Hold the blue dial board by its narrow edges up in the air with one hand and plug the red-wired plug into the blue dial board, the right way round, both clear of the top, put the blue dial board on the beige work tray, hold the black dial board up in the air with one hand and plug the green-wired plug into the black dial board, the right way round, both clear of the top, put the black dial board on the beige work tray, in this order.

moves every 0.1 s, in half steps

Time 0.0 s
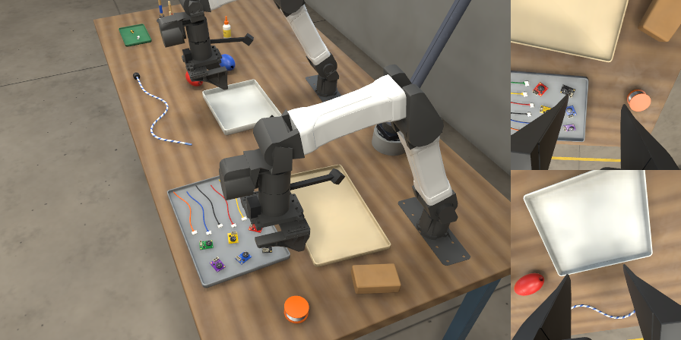C543 R474683539502600499529498404075 L518686399499600501530502405075

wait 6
L500500500
hold
hold
L479518497493486504467
L456536496485472510500
L419552496477452520500
L387566498473438529500
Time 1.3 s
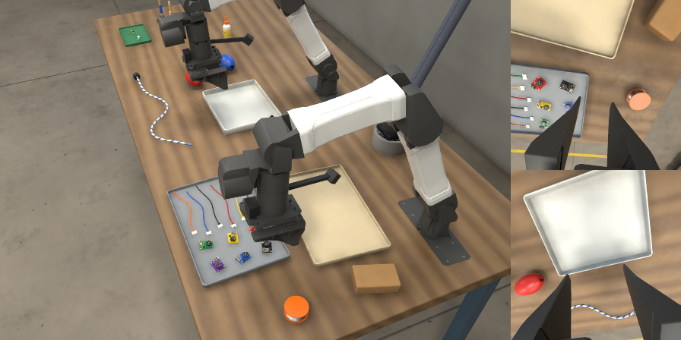C543 R474683539502600499529498404075 L516686399497600499535500406042

L366578505474430537500
L360582511476428542500
L379580513480438538500
L404572512485450532500
L434564507
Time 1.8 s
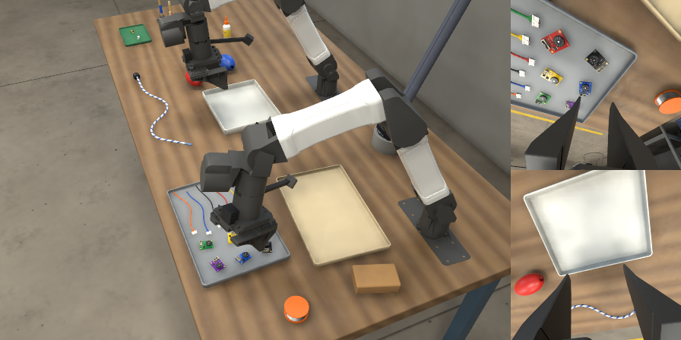C543 R474683539502600499529498404075 L496697403480596483565500424042

L462558502494478511500
L483546499
L493538498497492500500
hold
hold
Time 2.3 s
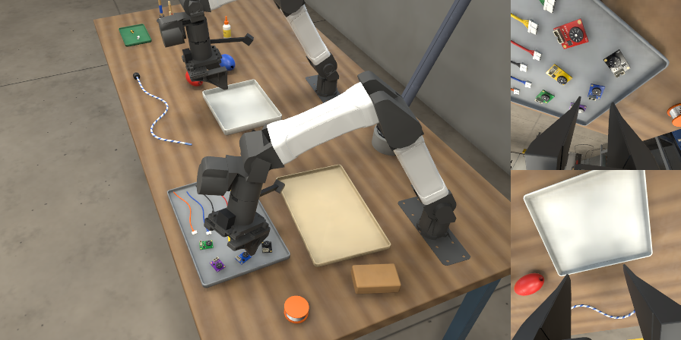C543 R474683539502600499529498404075 L492702403477595480571503430042

hold
L497524500497498497500
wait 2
L497532497500502500497
L496538495501508502497
L495544494503510503500
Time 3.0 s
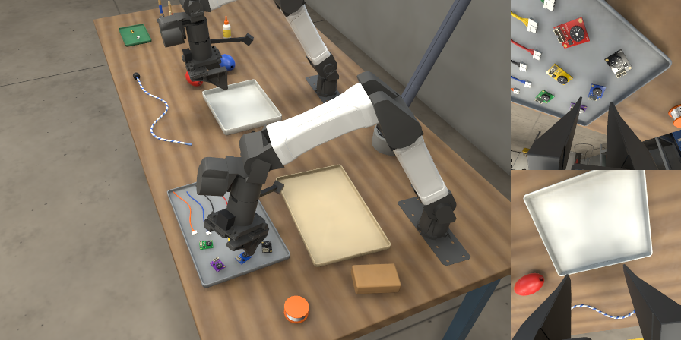C543 R474683539502600499529498404075 L492703403476595480571503430039

L495546494503510503500
L490542495
L492540494
L495540494503504500500
L499540498
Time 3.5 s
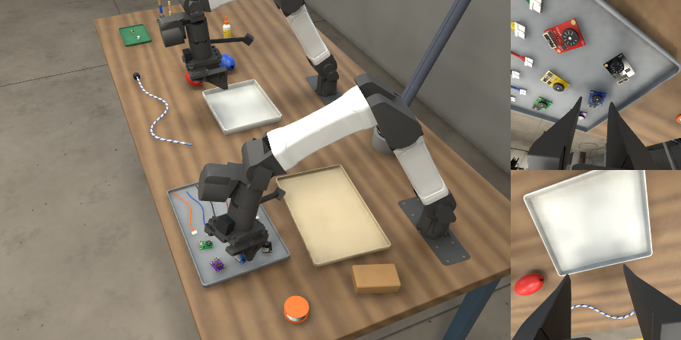C543 R474683539502600499529498404075 L491706402474595480569504428039

L502540499
L504540499
L504538499503502495500
L503538500
L503538500
L504538499
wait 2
L499512498502502499500
L495490497500500503497
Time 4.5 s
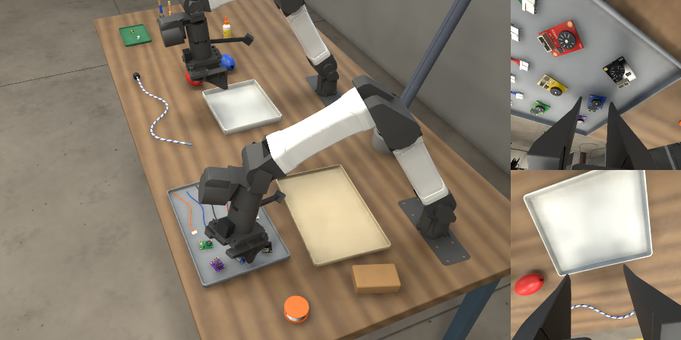C543 R474683539501600499529498404075 L491708402474595481569504427039

L495484497498500504500
L495484497498500504497
hold
L495486497500500506497
hold
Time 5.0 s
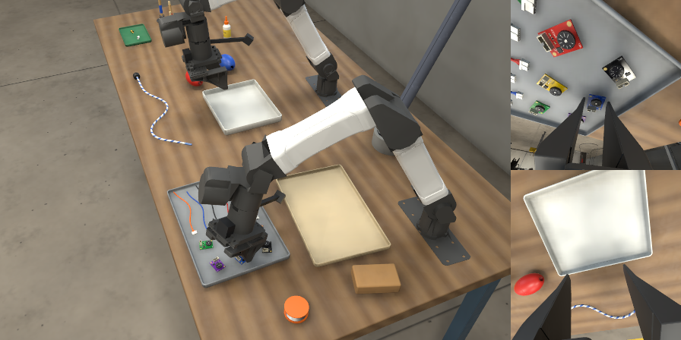C543 R474683539501600499529498404075 L491708402474594480569504427030

L495486497501500504497
hold
L495486497498500504497
hold
L495486497498500504497
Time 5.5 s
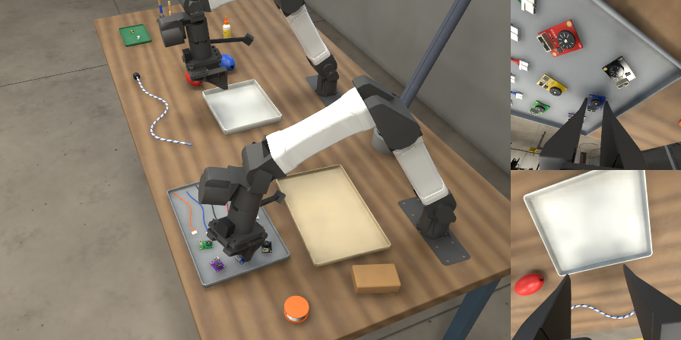C543 R474683539501600499529498404075 L491708402474594480569504427024

hold
L495486497501500504497
hold
L496482498500502503497
L501462510501512502500
L507442529503528497500
L509440564504554489500
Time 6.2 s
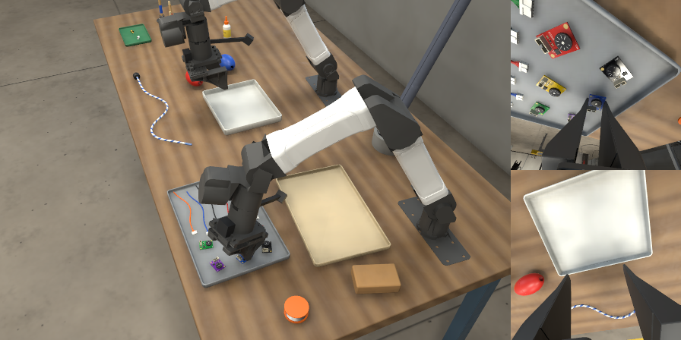C543 R474683539501600499529498404075 L492707403475595482565503424021

L505444597507580483497
L498448635507606483500
L499456660507622483500
L509474665505630482500
L521494663503632482500
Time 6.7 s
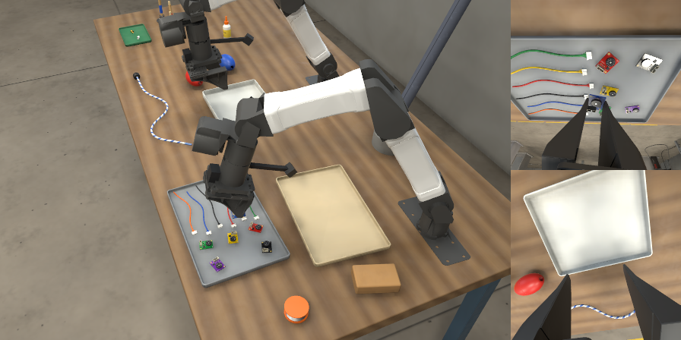C543 R474683539501600499529498404075 L489696424471596496519502402021

L531508659503634482500
L535512658502634485500
L536510660504634489500
L538508661505632493500
L545508663507632496500
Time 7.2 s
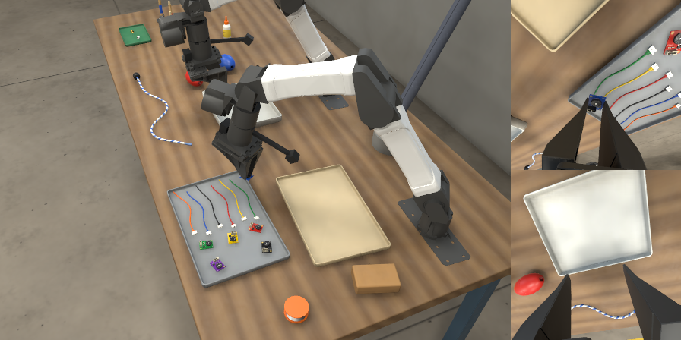C543 R474683539501600499529498404075 L493696455479597515446502416021

L552510662507632496500
L560514663509634498500
L570518665510634502500
L577524667513632502500
L581534665514628504500
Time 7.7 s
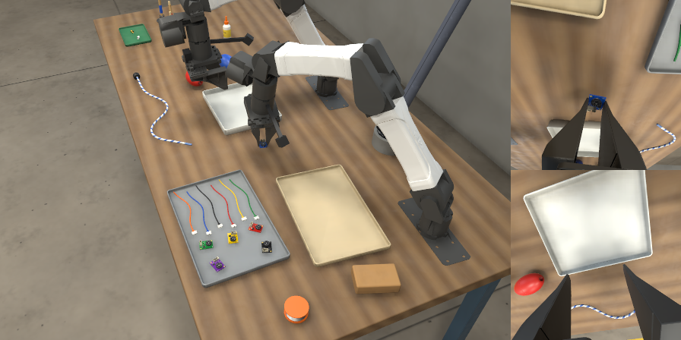C543 R474683539501600499529498404075 L505696488496595531401501484021

L579550654514616504500
L578568634514600504500
L563574596510574502500
L544574562508550501500
L525568531503528497500
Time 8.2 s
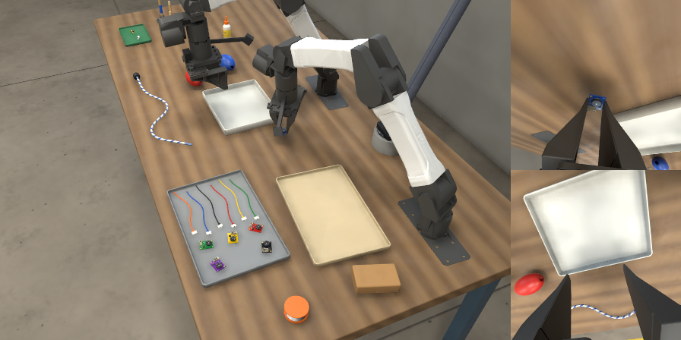C543 R474683539501600499529498404075 L519704508511593534406499534021

L509560511
L501550504500506497500
L503544503499504496500
L501540502
L501540502
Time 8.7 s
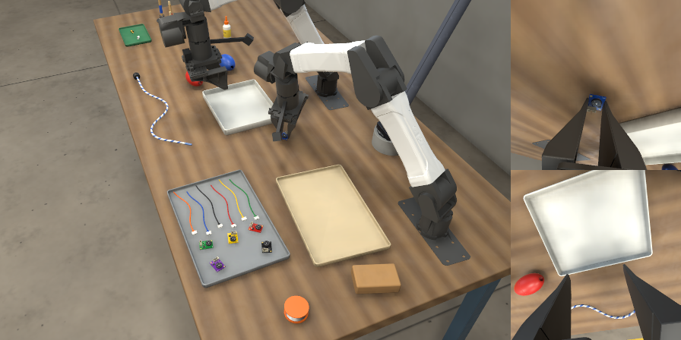C543 R474683539501600499529498404075 L520708509513594533407500536021

L501540502
L503542500
L504542499498502494500
hold
hold
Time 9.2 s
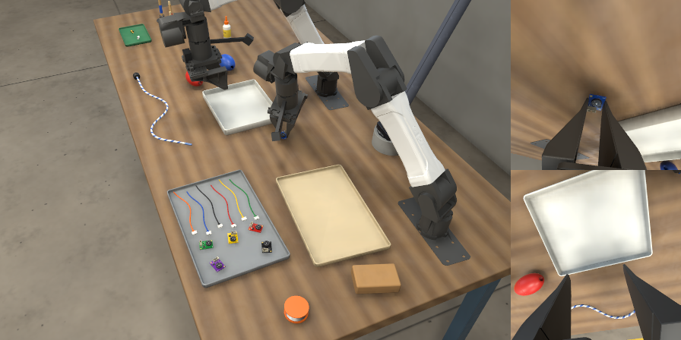C543 R474683539501600499529498404075 L519708509512593534407498536021

L502508499502502499490
L496480501504500505517
L494472502505500506500
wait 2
L499476498
hold
L499474496503500503500
L497456484498498501500
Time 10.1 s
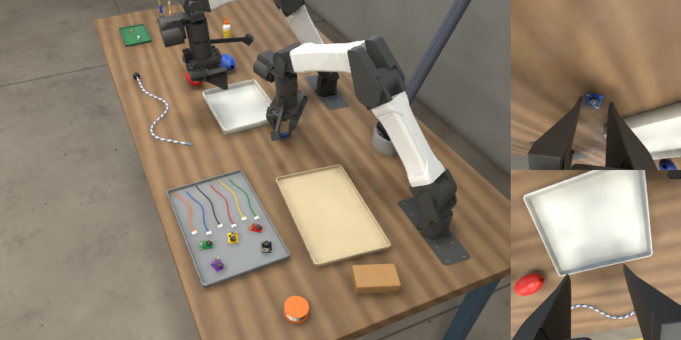C543 R474683539501600499529498404075 L518708510510593535407497536038

L491434468496494501500
L470410441493484501500
R502500499500498500500 L440394414493474504500
R508498491501490504500 L417418378489462502500
R517498477502480506467 L409454345482456497500
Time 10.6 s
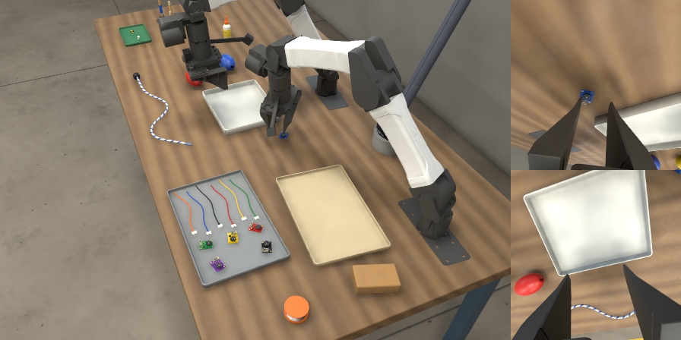C543 R474683538501600499529498404075 L511699502508594534404498529038

R538504456504466507500 L411478323479452494500
R560506432504450507500 L417490315481450493486
R582508412502434509500 L424498314482450495500
R600512402501424510500 L433504314485450495500
R613522404501418507500 L443508311485452495500
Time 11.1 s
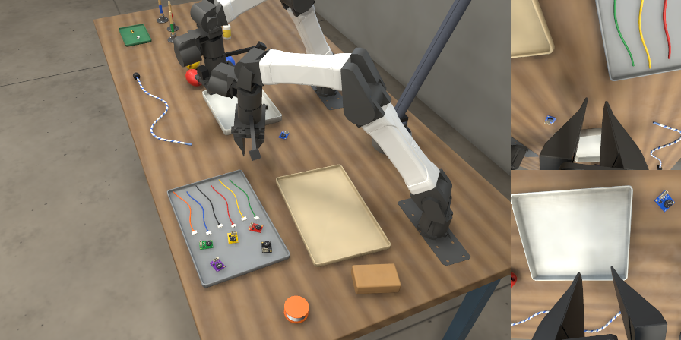C543 R487686526504600502554500416042 L493696470499596528400499498024

R619530414501416507500 L451512311485452495500
R612540431501422507500 L461524313486454493500
R601546448501428507500 L470538324486456493500
R580550467499442508500 L483548344488460492500
R559552480499454508500 L491550372492468494500
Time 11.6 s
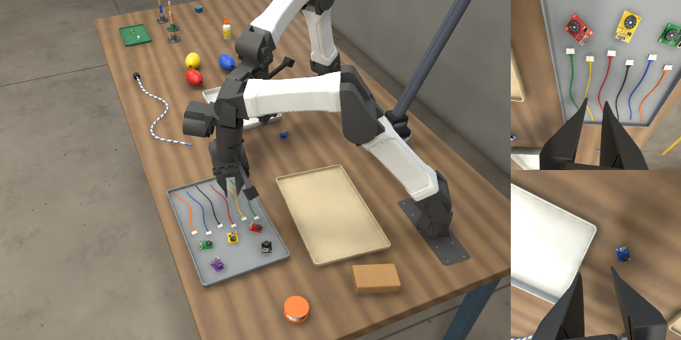C543 R510694513505600507585499447042 L484697439492597522404498472024

R536554492500468506500 L495532409494476500500
R518552500503480503500 L497512442497484505500
R504538502503488503500 L495500470
R496524501 L494490487497496508500
R496518501
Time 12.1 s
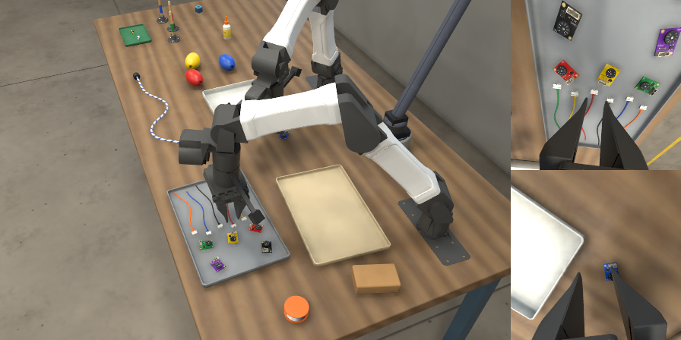C543 R518702512505599510592500460042 L485702425492598519408500460024

hold
R498514504504494502500
hold
R500514500503496500494 L495486497498498507497
R509518486494500500500 L498510507501498502500
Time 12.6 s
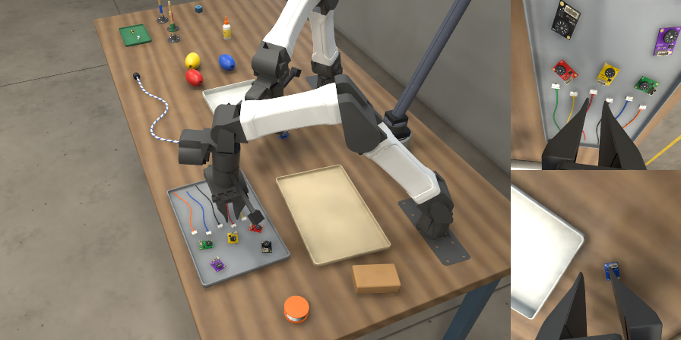C543 R518703512504599510592500460036 L484702425492598519408500460021

R519522473486504496500 L502536517506496498500
R526532466483504493500 L503546521507496496500
R532538464485504492500 L500550524
R530536468488504492500 L497546524
R526534475 L496542522506498498500
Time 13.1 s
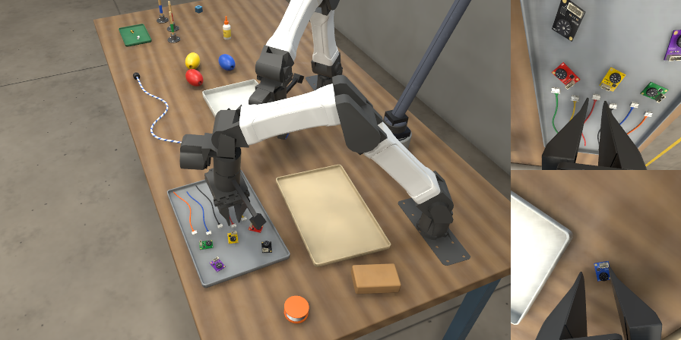C543 R521706508506600504592496460036 L485706426493598520409501459021

R521532484 L497540521
R516530494500504494500 L500540516
R514530498 L503542513503498495500
R513530499503502495500 L505542512
R514528501503502495500 L503542513503500492500
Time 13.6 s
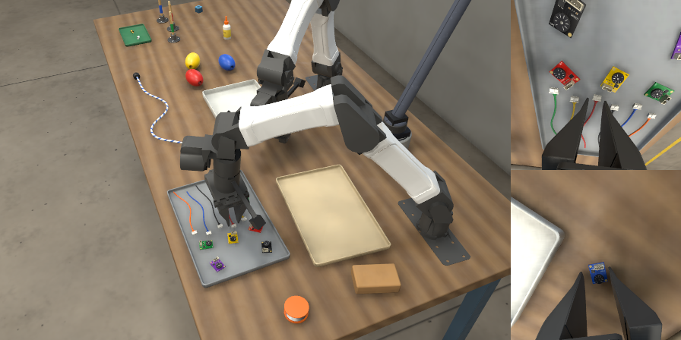C543 R522709507507600503591495459036 L485707427493598521409502459021

R514526501503502495500 L503542513
R514526501503502495500
L503534513
hold
R514524504
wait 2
R505500490493500498500 L494496511504500505500
R498478480484500503500 L485462508505500514500
R499474477481500503500 L482456510506500516500
R502478475482500500500 L482460510
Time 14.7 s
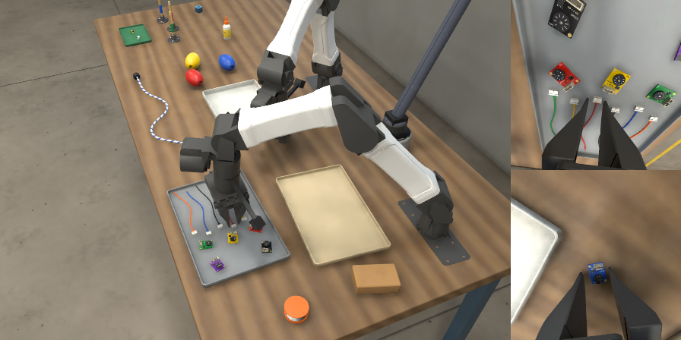C543 R521709507507600502591495459036 L485708427493598521409502459021

R504494480487500498500 L488488511505500509500
R508512491498500494500 L496520511506500500500
R508518493502500493500 L499532508505500496500
R507522496 L501534507
R507524499505500493500 L502536509503500495500
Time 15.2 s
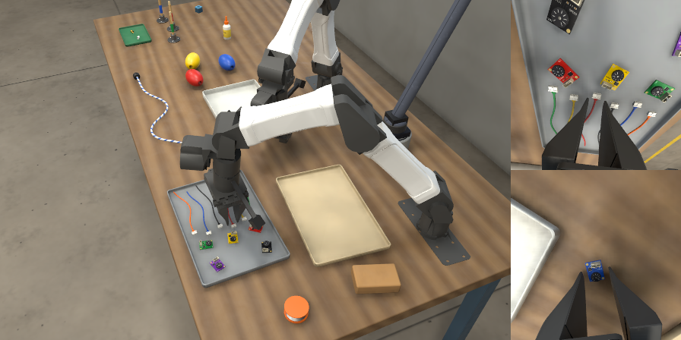C543 R522709506508600500591493459036 L484707427491597522409501459021

R507524499505500493500 L502538509
L502538509
L502536509503500495500
hold
hold
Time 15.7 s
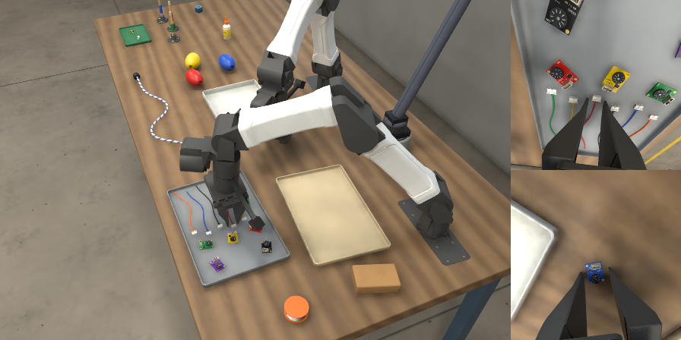C543 R522709506508600501591493459036 L485708427492597522409502459021

hold
R502494499497500500500
R498476501495500504500
R498482507500500503500
R498492513505500503500
R498500515507500502500
R499504514508500501500
R500506516
R502508514510500499500
R503512516
R503514516511500498500
hold
hold
R503512516
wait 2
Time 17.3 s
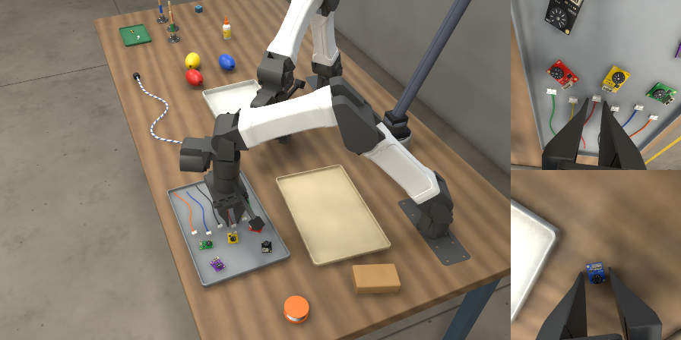C543 R522709507508600502591494459036 L485708427492597522409502459021

R503512516511500498489 L501508504502500499500
R503512516511500498464 L498490501500500503485
R505512514510500496500 L500486500500500506500
R505512514
hold
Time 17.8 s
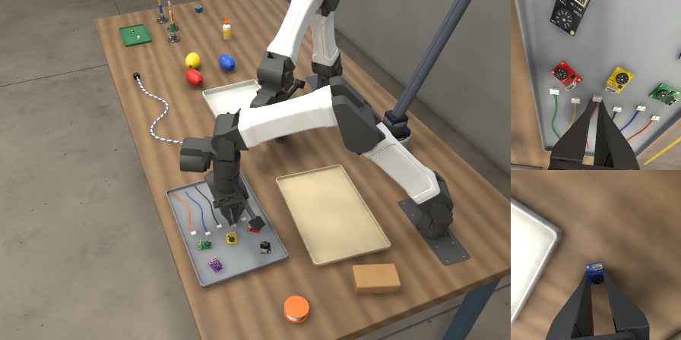C543 R521709507507600502591494459021 L485708427492597522409502459011

hold
hold
R505512514510500496515
hold
hold
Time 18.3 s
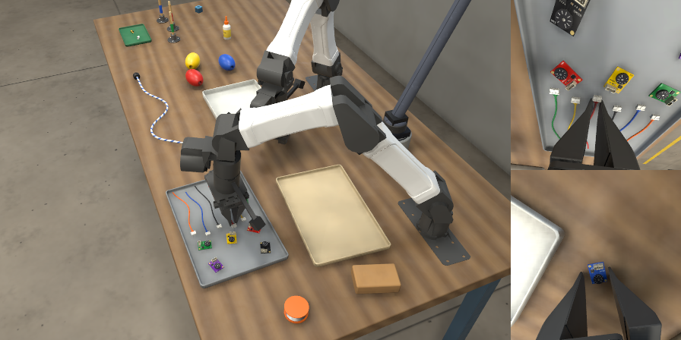C543 R521709507506600503591495459035 L485708427492597522409501459011

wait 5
R501490502500500500500
R493470492494500505500
R494464490492500507500
R495466491494502508500
R503482503502502506500
R510502515510502502500
R511510512510502505500
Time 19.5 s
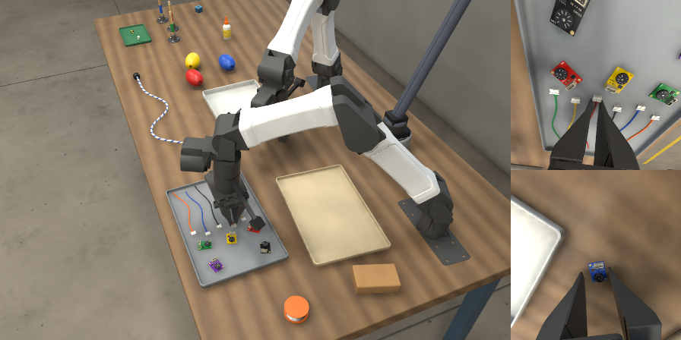C543 R521708507505600503591496459036 L485708427492597522409501459011

R508512503507502505500
R507514502
R505516503
R502522506
R501526507507502502500
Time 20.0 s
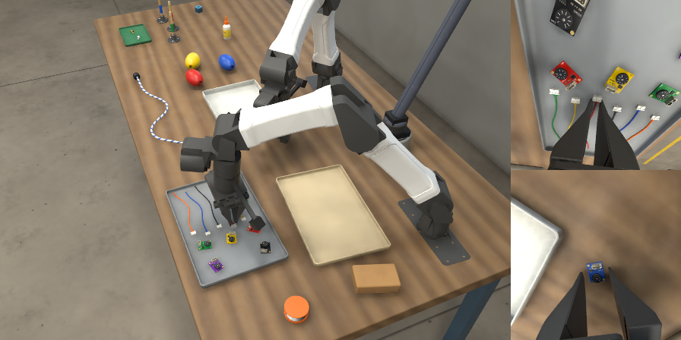C543 R522708507504600504591498459036 L485708427492597522409501459011

R502528509
R504528507508500501500
R504526507
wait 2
R505524509507502499489
hold
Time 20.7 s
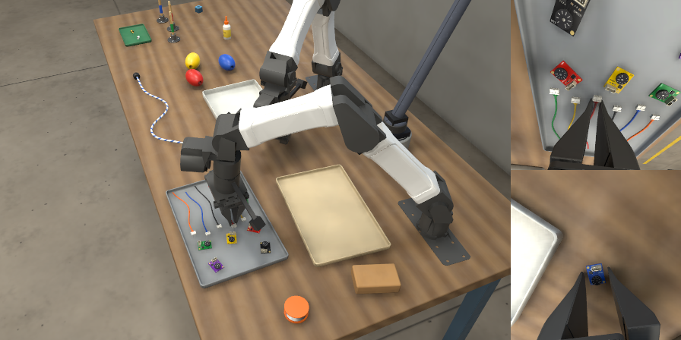C543 R522709507505600504591497459025 L485708427492597522409501459011

hold
hold
R499524511507500502475
hold
hold
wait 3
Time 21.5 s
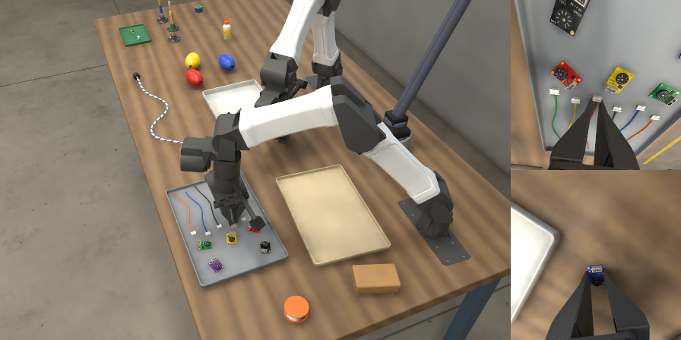C543 R522709507505600504591497459021 L485708427492597522409501459011

R498524510508500503515
hold
R505524509
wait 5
R502492499497500500500
R496464490493500504500
R498456486490502506500
R501456480488502505500
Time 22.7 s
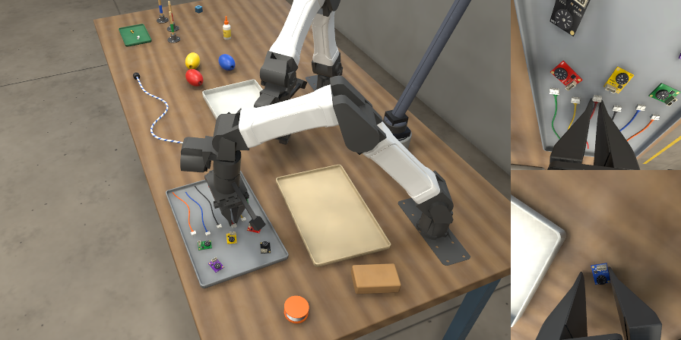C543 R521708507502600505591500459036 L485708427492597522409501459011

R508468479491502502500
R513486481496502498500
R514498480497502497500
R511504477496504498500
R514514488499504496500
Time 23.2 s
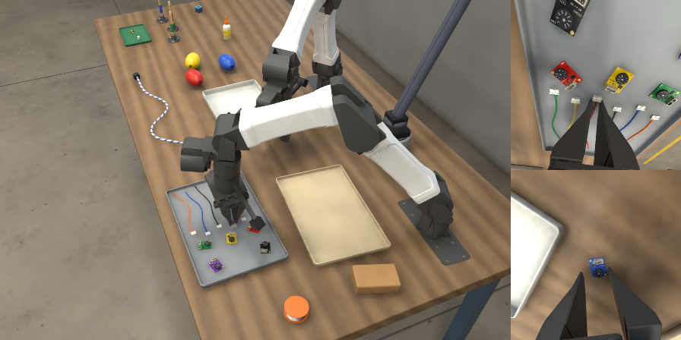C543 R522706506501600503591500459036 L485708427492597522409501459011

R516526500503502495500
R515532505505502493500
R515536508508502493500
R515538508508502493500
R514532507508502493500
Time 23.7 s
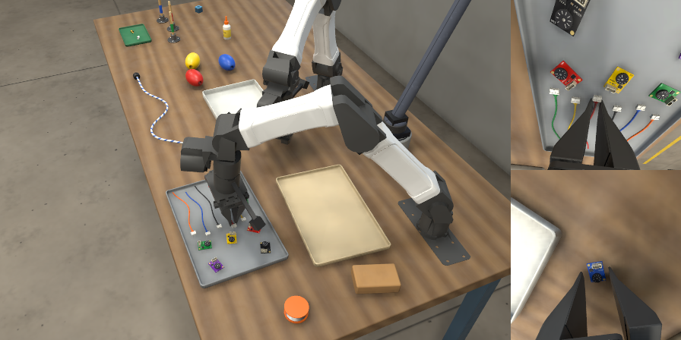C543 R522709506502600505591500459036 L485708427492597522409501459011

R513526502
hold
R513524502
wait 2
R513524502503502495489
hold
R511524504505502496500
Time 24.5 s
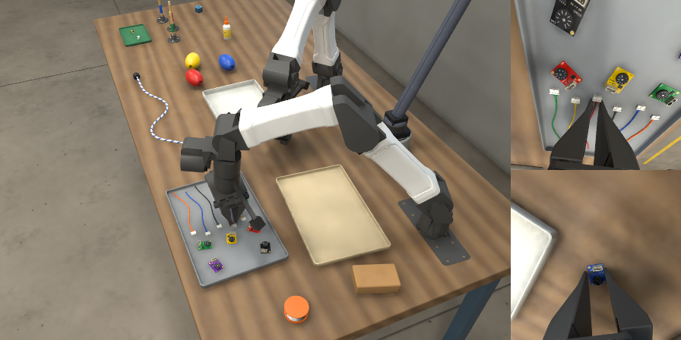C543 R523709506504600504591499459025 L485708427492597522409501459011

R507524505
R507524505506502498475
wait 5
R507484502502504496500 L497458500498498507500
R507446499500508494500 L500428500496496511500
R508408488498514491500 L510400499496494514500
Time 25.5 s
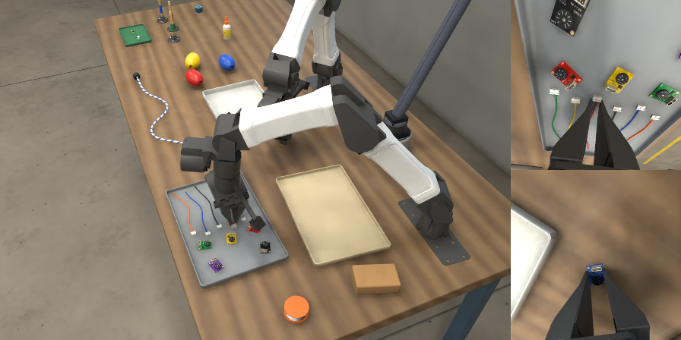C543 R523709506504600505591498459021 L485708427491597522409501459011

R508374469492522488500 L521370497493490519500
R506362444487532485500 L528338499492484531500
R510362427483544478500 L538322501492478539500
R509364413478554472500 L562328504492470542500
R504372401474562464500 L581342501493462546500
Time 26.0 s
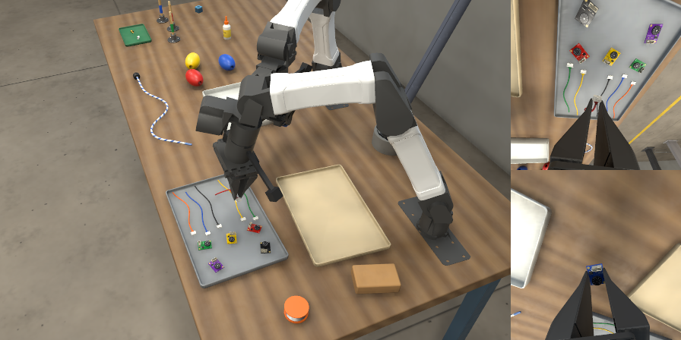C543 R521686493507599490584489447021 L489683427474595518413485452011

R499386392472566456500 L600366495494454551500
R492394385469568450500 L616390486492444555500
R487392379465570445500 L628412486491434566500
R480386374462570438500 L628426494488426577500
R478378375459568429500 L608428520487428591500
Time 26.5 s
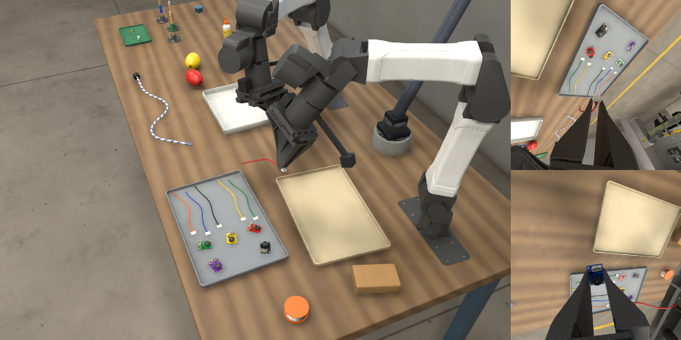C543 R515666473515592463560462430021 L511664427447585506433463436011

R474374379457566421500 L581422546489432600500
R471368382455562412500 L556410576498444603500
R479370391456556408500 L545400594508456600500
R518396415473542409500 L550402600518472588500
R566436442494530415500 L563412596525486574500
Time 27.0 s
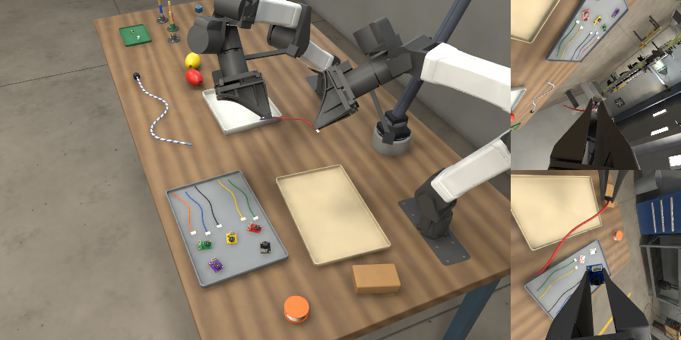C543 R506640450525563426511423437021 L531652447411546492473435429011

R594496465511520434500 L569436578526500554500
R612548485523514453500 L567460561523510538500
R628532510516508476500 L554482540517512522500
R626510522506506489500 L539494527512512514500
R604498528499506498500 L520498514
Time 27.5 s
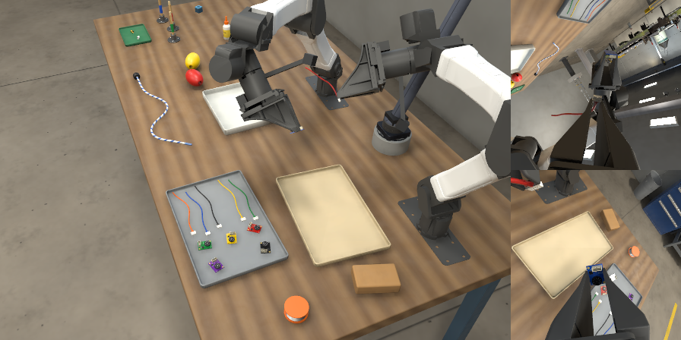C543 R524651448542564436481437424021 L543645461404527506478438425011

R585496530496506501500 L510500505508502506500
R566498527494506502500
R555500523494506502500
R543496518
R533492513494504505500
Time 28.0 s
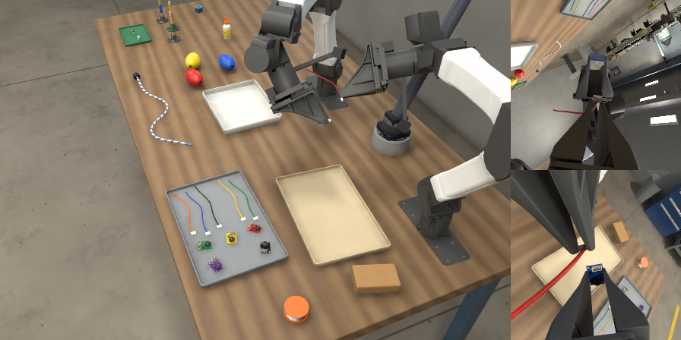C543 R541654455544565438479441422021 L544645462404525508477438425011

R521492508
R511492504
hold
R505492503497502503500
hold
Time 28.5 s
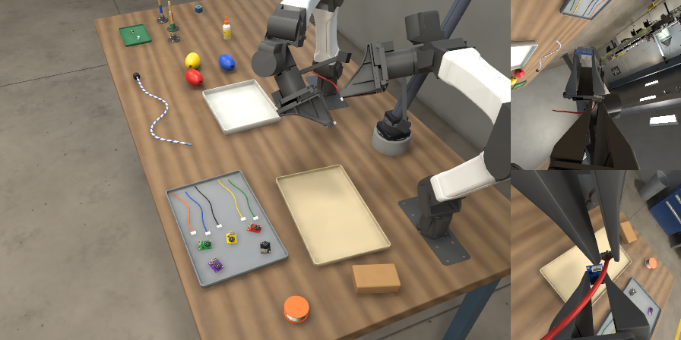C543 R544655456544565438478441422021 L544645462404525509477439424011

hold
R511476504492500499500
R517468504487496498500
R518460505483496496500
R521454506482496495500
R522450507482494495500
R524450506482496495500
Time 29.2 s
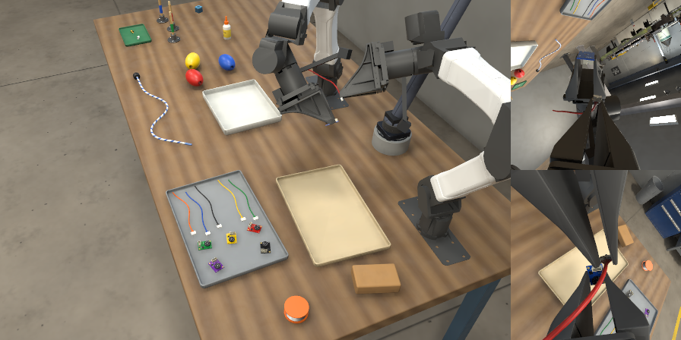C543 R545652457545562436479438425021 L544645462404525509477439424011

R522450504482496495500
R521452506482496495500
R521454506483496496500
R522456507485496495500
R521462506486496496500
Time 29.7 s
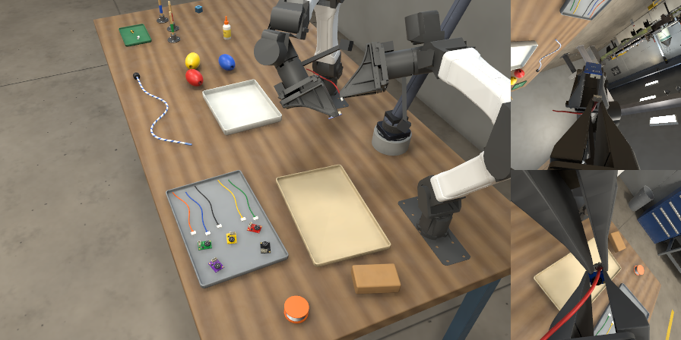C543 R546648457546557432479433429021 L544645462404525509477439424011

R519464507488496495500
R519470507489496496500
R517472507
hold
hold
